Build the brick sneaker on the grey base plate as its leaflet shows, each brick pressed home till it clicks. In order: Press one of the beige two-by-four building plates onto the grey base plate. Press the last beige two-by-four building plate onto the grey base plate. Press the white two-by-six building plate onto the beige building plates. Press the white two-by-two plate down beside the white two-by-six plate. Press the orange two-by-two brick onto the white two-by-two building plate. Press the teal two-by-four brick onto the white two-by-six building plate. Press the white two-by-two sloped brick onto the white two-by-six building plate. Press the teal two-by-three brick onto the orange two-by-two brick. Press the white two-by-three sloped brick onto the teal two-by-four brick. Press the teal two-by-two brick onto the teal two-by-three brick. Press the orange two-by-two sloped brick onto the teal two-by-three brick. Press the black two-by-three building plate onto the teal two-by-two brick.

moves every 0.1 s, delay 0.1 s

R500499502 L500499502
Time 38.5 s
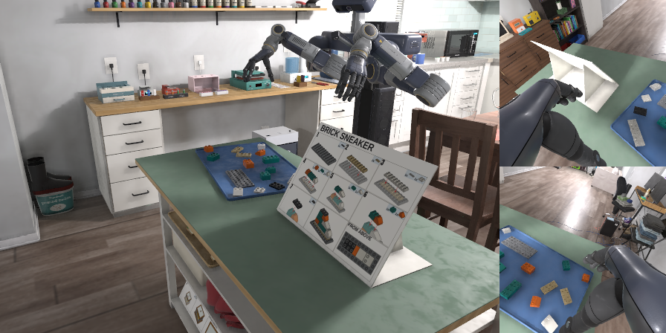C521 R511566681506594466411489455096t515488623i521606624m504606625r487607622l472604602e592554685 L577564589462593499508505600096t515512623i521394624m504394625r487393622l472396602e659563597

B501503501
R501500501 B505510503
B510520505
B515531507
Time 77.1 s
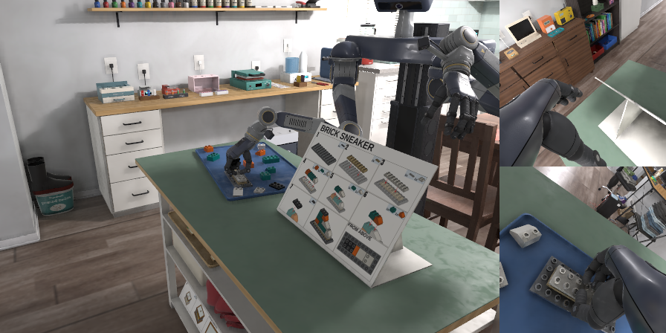C521 R489637581500600499405499470002t518535606i518560606m506543574r490540566l479539559e588605595 L613564482463593493492505600096t515512623i521394624m504394625r487393622l472396602e693563502

R505524503t500502499i501491498e507507505
R506526503t500503500m500500497r500500497l501500497e507508507
R506527503m500500497r500500497e506509507
R505526502t500501502m500500497l501501498
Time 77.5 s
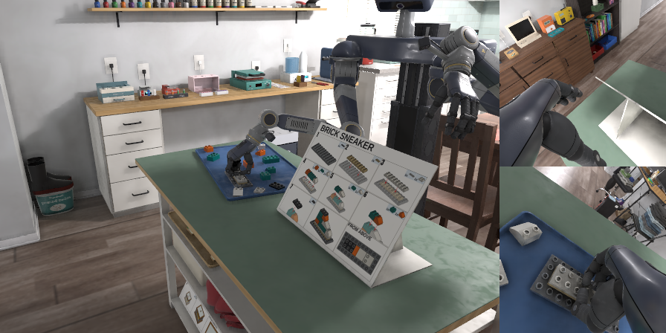C521 R489638582497600498404497471000t518536601i520555602m506543571r490540563l479539557e589606596 L614564482463593493492505600096t515512623i521394624m504394625r487393622l472396602e693563502

R505526502503499497500i500495503m500500497r500500497l500500498
R506525502
Ri500496504m500500497r500500497l500500498
R506523502t499499504i500496502
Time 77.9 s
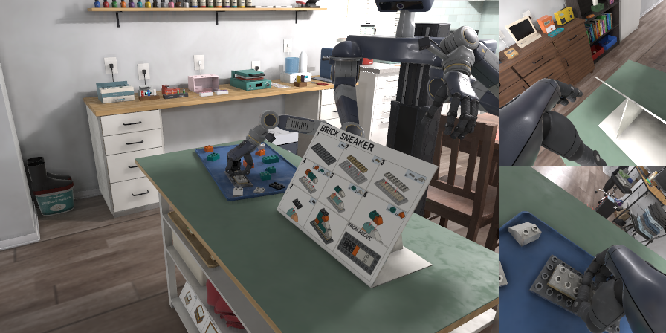C521 R489639582497600497404496471000t519539600i520554600m506543567r491540560l479539555e589606596 L614564482463593493492505600096t515512623i521394624m504394625r487393622l472396602e693563502

R504512502t500498505i500499503m500500501r499500500l501500500
R502500502t499496505i499504505m500500505r500500502l500499504
R501494501t499493505i498508506r500500505l500499503
R502490500501499500500t499492505i498509506
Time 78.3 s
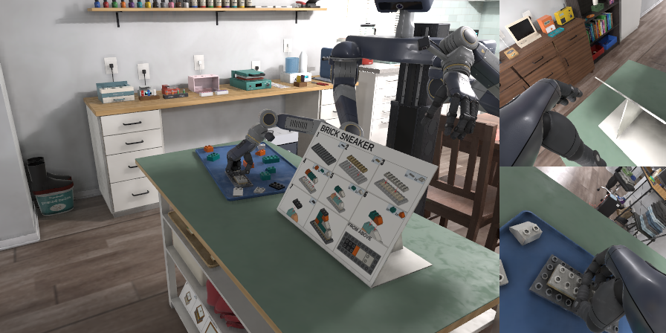C521 R489638582500600499405499470000t519539602i520554602m507543568r490540559l479539554e588605595 L613564482463593493492505600096t515512623i521394624m504394625r487393622l472396602e693563502

R506486497499494502500i498507504m500500502r500499503l500500502
R510485491498488504500t499498501i499502501m500500502r500500502
R515489482497479506500m500500502r500500502e508505504
R520493476497472506500t500500499i500499499m500500502l500500502
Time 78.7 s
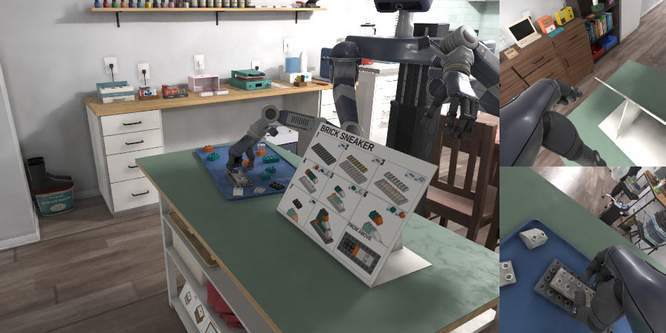C521 R492633579497600498408497461007t518531607i518563609m507543572r491539564l479539558e590605595 L613564482463593493492505600096t515512623i521394624m504394625r487393622l472396602e693563502

R522497473498468504500m500500502r499501501
R522501472500467502500r499501501
R521506472503468498500
R519510474506470495500e484492494
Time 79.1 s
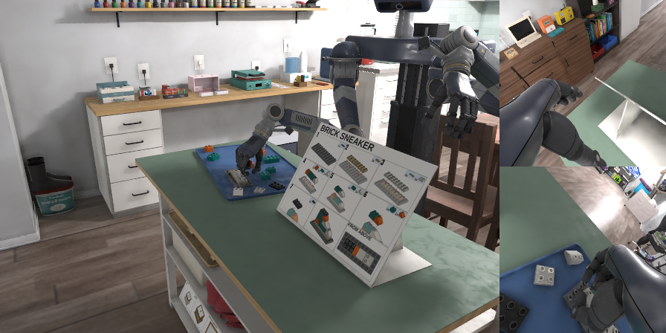C521 R501631567492600494435490424007t518531606i518563608m507543574r490540565l478539559e591609598 L613564482463593493492505600096t515512623i521394624m504394625r487393622l472396602e693563502

R514512481505478495500
R508513489503487497500
R504509496501494498500
hold
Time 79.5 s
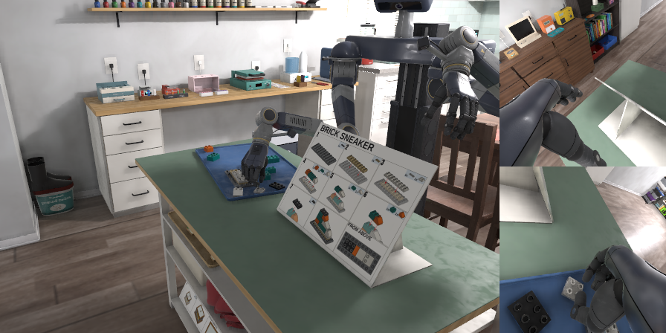C521 R507637558500600500464500407007t518531606i518563608m507543574r490540566l478539560e585607597 L613564482463593493492505600096t515512623i521394624m504394625r487393622l472396602e693563502

hold
hold
R500502501t500496500i500504500
R500504501500500501500t499492502i499508500
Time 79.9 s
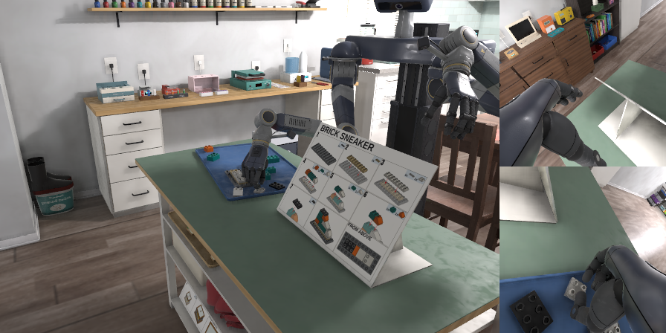C521 R507638558501600500466500406007t518531606i518563608m507543574r490540566l478539560e585607597 L613564482463593493492505600096t515512623i521394624m504394625r487393622l472396602e693563502

R500505501
R500506501t499496500
R501508501
R501507501
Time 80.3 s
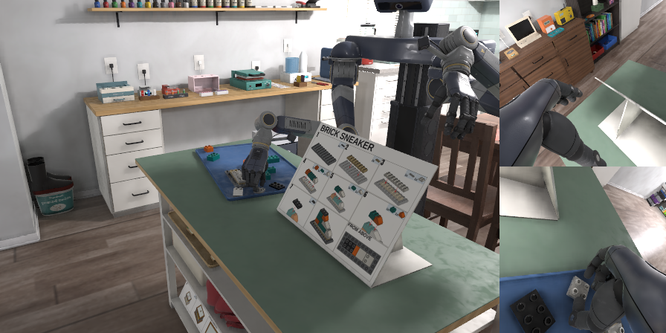C521 R507640558500600500466500406018t517524607i517571608m507543574r490540566l478539560e585608598 L613564482463593493492505600096t515512623i521394624m504394625r487393622l472396602e693563502

R500504501
hold
hold
Rt501508500i501492501
Rt500504500i500499500
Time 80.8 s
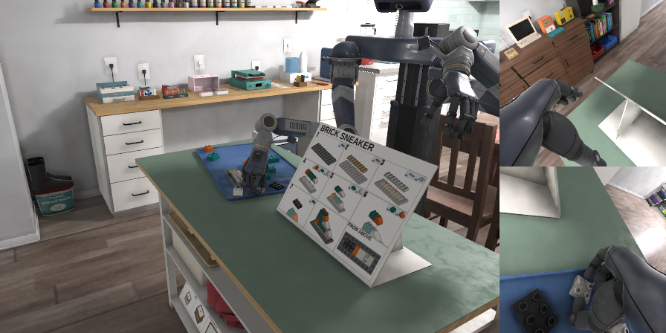C521 R508642557500600500466500406018t517524607i517570607m507543574r490540566l478539560e586608599 L613564482463593493492505600096t515512623i521394624m504394625r487393622l472396602e693563502

Rt501504499i501496499m500500499r500500499l501500499
Rt501508496i501493496m500500497r500500497l501500497
Rt501509496i502491496
Rm500500497r500500497l501500497
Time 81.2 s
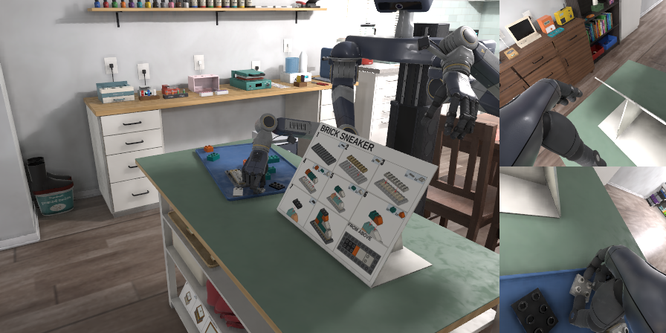C521 R507642558500600500466500406015t517526607i517568608m507543573r490540565l479539559e586608599 L613564482463593493492505600096t515512623i521394624m504394625r487393622l472396602e693563502

R499494505499502500500m500500497r500500497l501501497
R496482510498505501500m500500497
R489475522496513504500m500500497r500500497l500500498e504498498
R480476538493523506500m500500497r500501497l500500498e510503502
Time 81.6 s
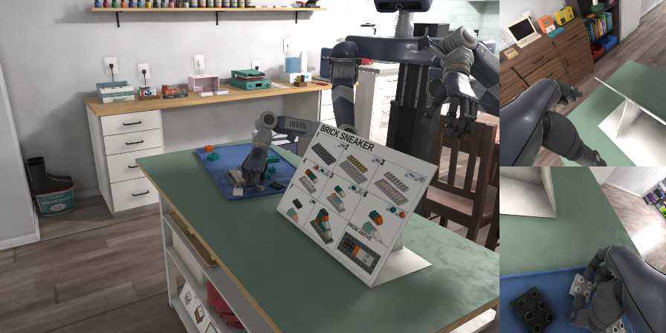C521 R507638559499600498462498407015t517526607i518568607m507543569r490540561l479540555e586608598 L613564482463593493492504600096t515512623i521394624m504394625r487393622l472396602e693563502

R474482549493531505500e508505504
R471489553495534502500m500500497r500501498l500501498e503501501
R470497552499534498500e494495496
R470504549503533493500e484489491
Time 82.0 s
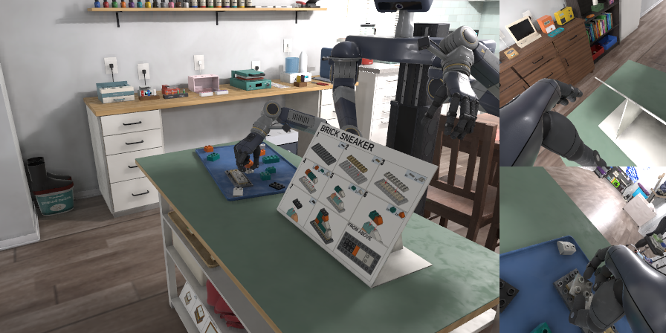C521 R496630579490599492428487432015t517526607i518568607m507543565r490541558l479540553e589609599 L613564482463593493492505600096t515512623i521394624m504394625r487393622l472396602e693563502

R475509540504528492500m500501499r500501499l500501499e481488491
R483514527504519493500
R491512515503510496500
R497505506m500501499r500501499
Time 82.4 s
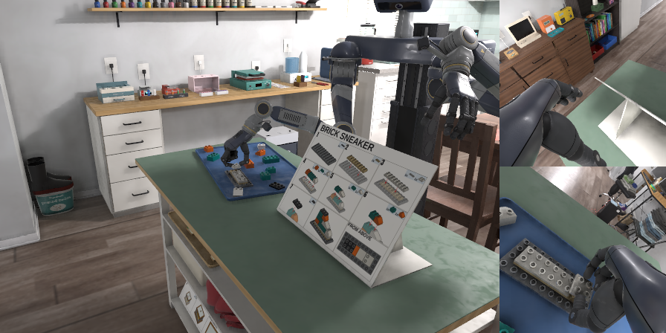C521 R486634596499600499406498466015t517526607i518568607m507544564r490542557l478541551e582605596 L613564482463593493492504600096t515512623i521394624m504394625r487393622l472396602e693563502

hold
hold
hold
R501502501499501500500
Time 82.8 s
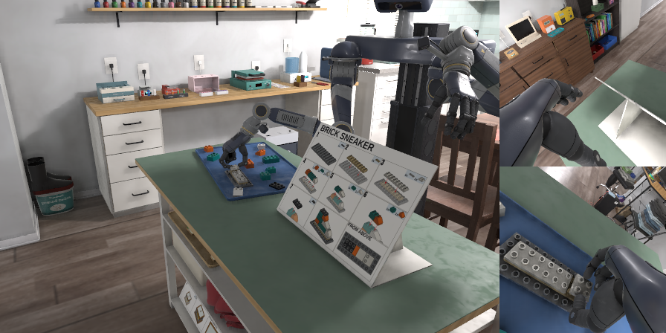C521 R485636597500600500405500469015t517526607i518568607m507545563r490543556l478541551e582605596 L613564482463593493492505600096t515512623i521394624m504394625r487393622l472396602e693563502

R501504501497502499500
R501503501
hold
R500501501
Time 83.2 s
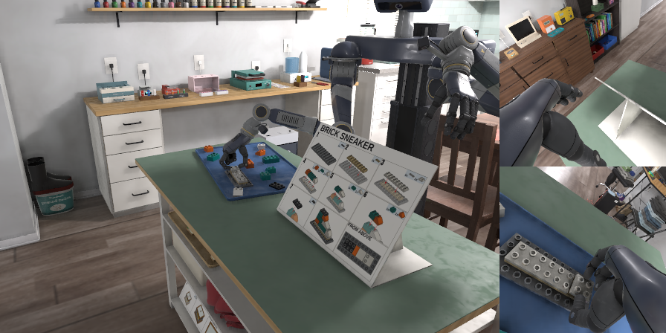C521 R485637597501600497404500471015t517526607i518568607m507545563r490543556l478541551e582606597 L613564482463593493492505600096t515512623i521394624m504394625r487393622l472396602e693563502

hold
hold
hold
R501500501499500500500
R501501501
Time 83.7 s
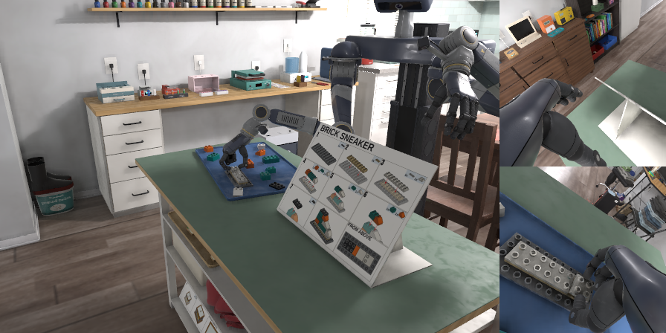C521 R485637597501600497404500471015t517526607i518568607m507545563r490543556l478541551e582606597 L613564482463593493492505600096t515512623i521394624m504394625r487393622l472396602e693563502

R501502501
R501503501
R501505501
R501507501
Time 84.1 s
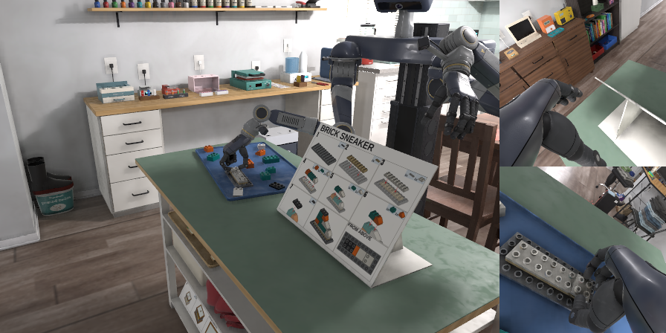C521 R485638597500600497404499471016t517526606i518568607m507545563r490543556l478541551e583606597 L613564482463593493492505600096t515512623i521394624m504394625r487393622l472396602e693563502

R501509501
R502511502
hold
hold
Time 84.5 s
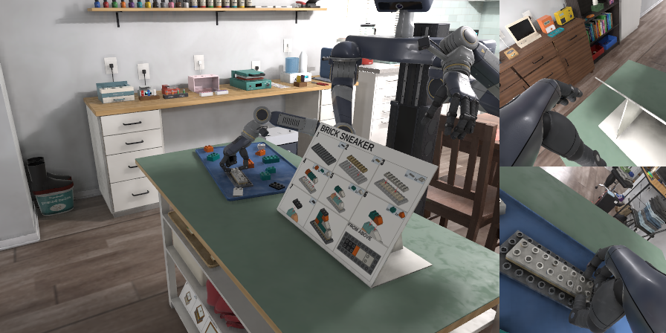C521 R485639597500600496404499471016t517526605i518569607m507545563r490543556l478541551e583607598 L613564482463593493492505600096t515512623i521394624m504394625r487393622l472396602e693563502

hold
R500504501t500505499i500495499
R500501501t500500501i500499500
R500499501t500498500i500502500
R500497501t500497500i500503500
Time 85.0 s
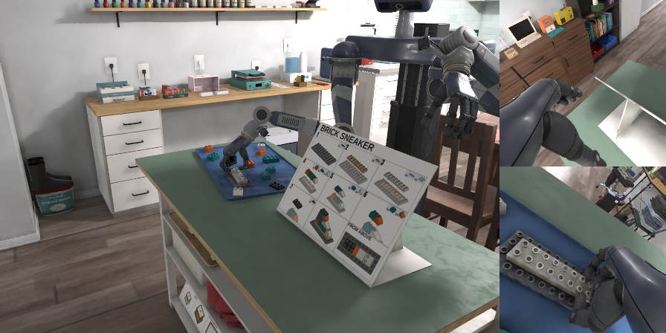C521 R485639597500600497404499471016t517526606i518569607m507545563r490543556l478541551e583607598 L613564482463593493492505600096t515512623i521394624m504394625r487393622l472396602e693563502

R500492501t500496500i500505500
R500488502t499494500i499504500m500499504r500498502l500499502
R500491502t499495501i499503501m500498507r500498506l501498505
Rm500498508r500500505l500499504
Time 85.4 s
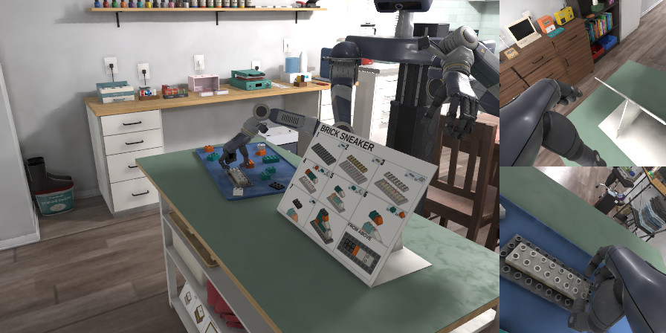C521 R485636597501600497404500471024t517521606i517574607m507544565r490541557l478541552e582606597 L613564482463593493492505600096t515512623i521394624m504394625r487393622l472396602e693563502

Rm500500506r500499503
Rm500501504r500500502l500500502
Rm500501503
Rt501498504i499504506m499500506r500500502
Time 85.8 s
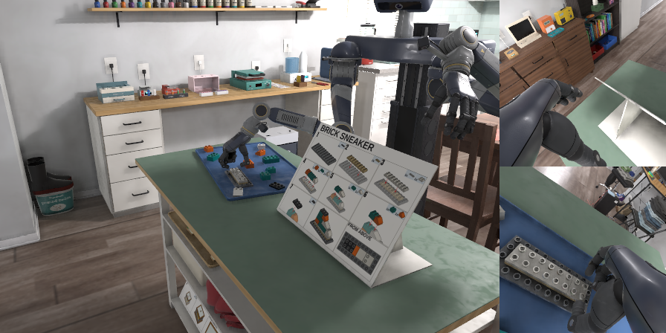C521 R485636597501600497404500471026t516518607i517575608m507544573r490541562l478540556e582605597 L613564482463593493492505600096t515512623i521394624m504394625r487393622l472396602e693563502

Rt502491513i501513515m499502522r500500502l500500502
Rt501480517i503523516m498523542r500500502
Rt500474511i506523509m500555544r500500502
Rt500480504i506515502m501553528l501500501
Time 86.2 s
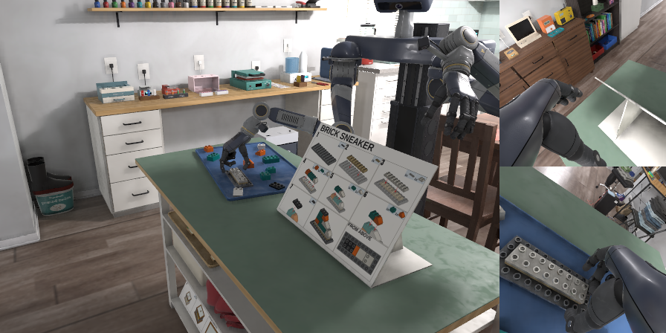C521 R485636597501600497404500471056t518504623i518595625m504555608r490541565l478540558e582605597 L613564482463593493492505600096t515512623i521394624m504394625r487393622l472396602e693563502

Rt498490500i504507499m501538511
Rt498496499m501519500
hold
R500497502t499505501i501495501m501496499
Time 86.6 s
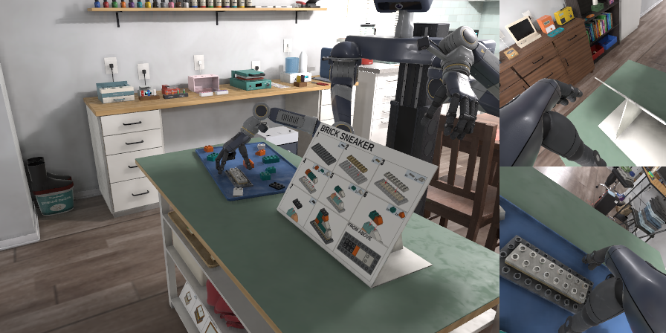C521 R485636597501600497404500471096t516488623i523606624m506604626r490541566l479540559e582605597 L613564482463593493492505600096t515512623i521394624m504394625r487393622l472396602e693563502

R498488509499499502500t499513501i501488501m500489500e495495497
R494478518500498505500t500515501i500488500m500488500
R487477533501497511500t500512500m500488500
R481480547503496517500t500512500i500491499m500488500
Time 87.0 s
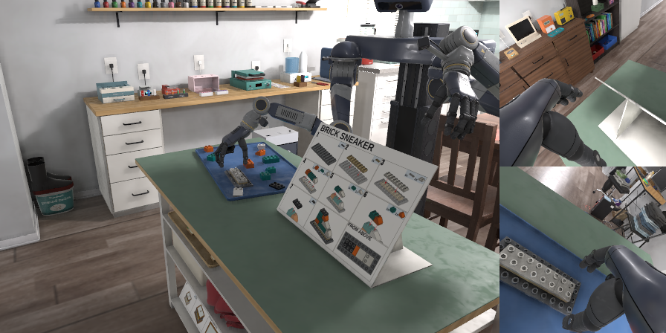C521 R483629602495600497405494469076t515502624i524592626m506593625r490541566l479540559e580604596 L613564482463593493492505600096t515512623i521394624m504394625r487393622l472396602e693563502

R478486554506496517500t500513500i500487500m500488500e486515519
R477491555508496515500t500513500i500487500m500488500e482511519
R476495555510496511500t500499500i500497500m500497500e476508520
R475498556512496506500t500504499i500498500m500498499e469503520
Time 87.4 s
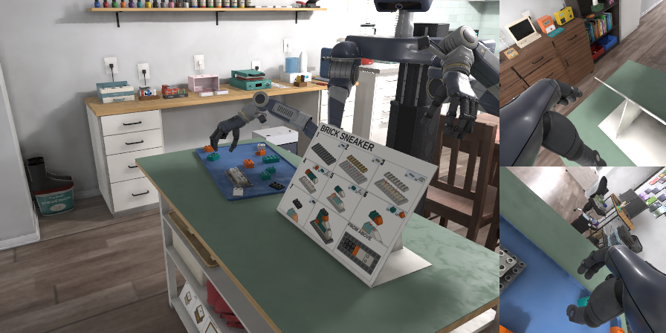C521 R472623626471596506411476461047t515517625i523579625m506578625r490541566l479540559e573610604 L613564482463593493492505600096t515512623i521394624m504394625r487393622l472396602e693563502

R475501555513496501500t500501500i500497500m500497500e463496520
R475503554512496497500t500504500i500495500m500495500e459490521
R474507554511496492500t500503500i500495500e454485524
R475511552510496489500t500506500e454481528
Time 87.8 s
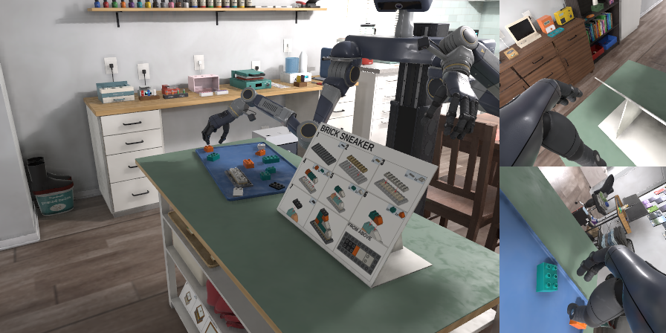C521 R461624650472593522414485452043t515518624i523576625m506575625r490541566l479540559e557608613 L613564482463593493492505600096t515512623i521394624m504394625r487393622l472396602e693563502

R482514539507497491500t500502500
R490515524503498495500t500504500i500498500m500497500
R496510511501499498500t500498500i501500500m500500501
Ri500501500m500501500
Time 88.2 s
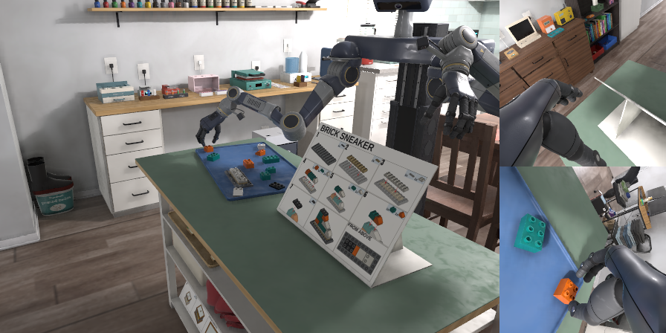C521 R454631665482594529415500447036t515522624i523573625m506573625r490541566l479540559e542602624 L613564482463593493492505600096t515512623i521394624m504394625r487393622l472396602e693563502

Rt500498500i500501500
hold
hold
hold
R501507501
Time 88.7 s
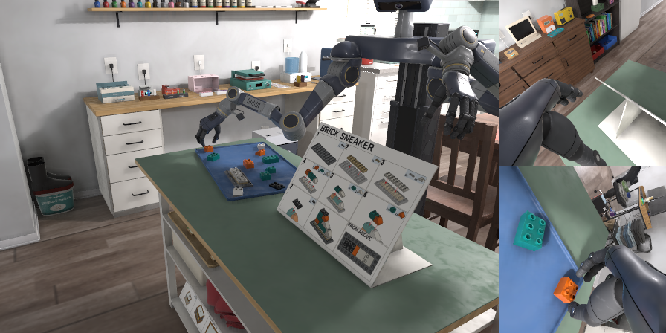C521 R454631665482594529415500447039t515520624i524574625m506574625r490541566l479540559e542603624 L613564482463593493492505600096t515512623i521394624m504394625r487393622l472396602e693563502

R501514500
R501514500
R500511501
R501506501
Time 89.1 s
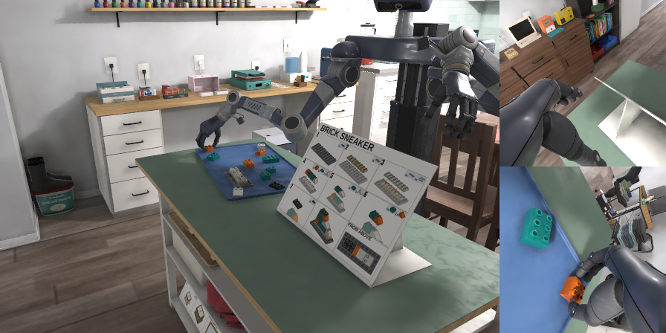C521 R454636665482594529415500447039t515520624i524574625m506574625r490541566l479540559e544604625 L613564482463593493492505600096t515512623i521394624m504394625r487393622l472396602e693563502

hold
hold
hold
Rt500509500i500492500m500492500
Rt500512500i500488500m500488500
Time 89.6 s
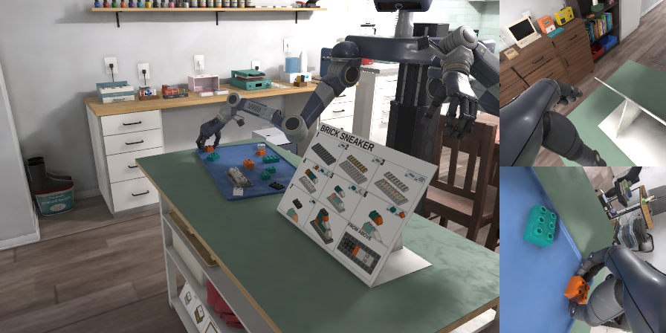C521 R454637665482594529415500447039t515520624i524574625m506574625r490541566l479540559e544605625 L613564482463593493492505600096t515512623i521394624m504394625r487393622l472396602e693563502

Rt500505500i500495500m500495500
Rt501511497i499496499m500497498r500500499
Rt503528490i498490496m499491495r500500497l500500498
Rt505540482i498482494m499483492
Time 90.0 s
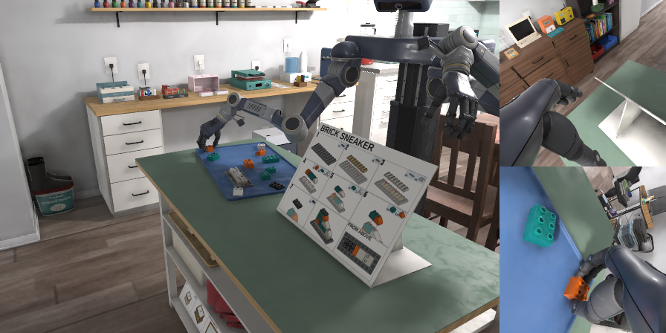C521 R454637665482594529415500447028t515526624i524568626m506569625r490541565l479540559e544605625 L613564482463593493492505600096t515512623i521394624m504394625r487393622l472396602e693563502

R501494498i498480493m499482492r500500497l501500497
R503483493t505538482i497478492m499479491r500500497
R509475482500502500500l501501498e504495484
R516473467500504500500r500500497l500500498e514498475
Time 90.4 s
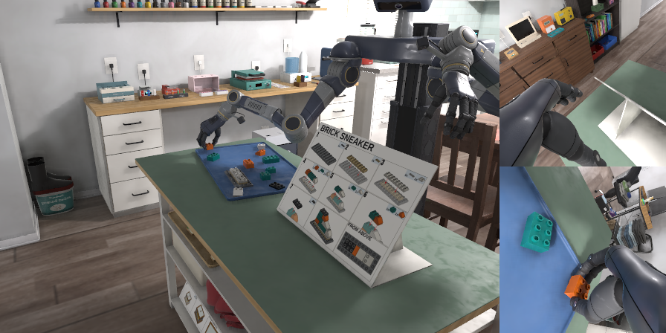C521 R455633663482594529415500448025t515528624i523569625m505568625r491540561l479540556e544604624 L613564482463593493492505600096t515512623i521394624m504394625r487393622l472396602e693563502

R520477457500504500500e522502473
R521484455500505500500t504538482r499500497l500500498e527505475
R522489454500505500500e529505477
R522492453500505499500e531505479
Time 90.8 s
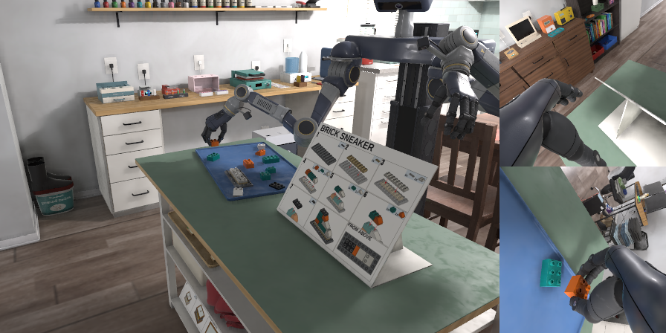C521 R463624644483594530411499454025t516528624i522569625m505568625r490540558l479540553e553605613 L613564482463593493492505600096t515512623i521394624m504394625r487393622l472396602e693563502

R522495452500505499500t503538483m501481492r500501499l500501498e531505482
R522498452500505500500e531505484
R523500452500505500500
R523502451500505499500t503538482i499478493r500501499l500501499
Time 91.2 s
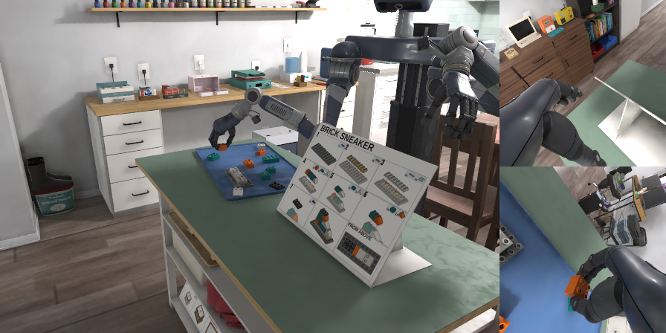C521 R473622622486594532408499460025t515528624i522568625m507568625r490541557l478541551e568608604 L613564482463593493492505600096t515512623i521394624m504394625r487393622l472396602e693563502

R522505452500505499500
R521510454500505500500
R518514462500504500500i497480493m498480491r500501499e522502497
R512515475499503500500
